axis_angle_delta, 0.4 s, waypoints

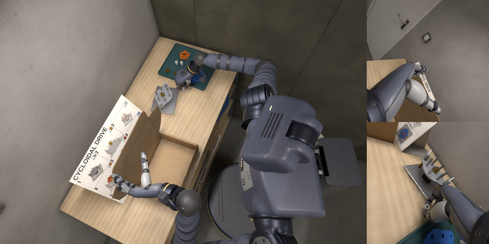R 383 -534 19, 5 1 -100, 96 28 5, 2, tips 15 36 124, 16 60 125, 7 44 69, -10 40 61, -21 40 55. L 491 7 448, 54 -84 -5, -80 -53 27, 96, tips 15 12 123, 21 -106 124, 4 -106 125, -13 -107 122, -28 -104 102. Base. Camera 232 179 1198, 11 -39 -91, -99 -3 -11

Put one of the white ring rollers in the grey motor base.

right position: 0.2 0.1 1.5; gripper: 0.0; thumb: 0.1 1.2 -0.4; index: 0.2 -1.2 -0.4; middle: 0.0 0.0 -0.4; ring: 0.0 0.1 -0.4; little: 0.0 0.0 -0.3
left position: 0.0 0.0 0.0
base: 0.0 0.0 0.0
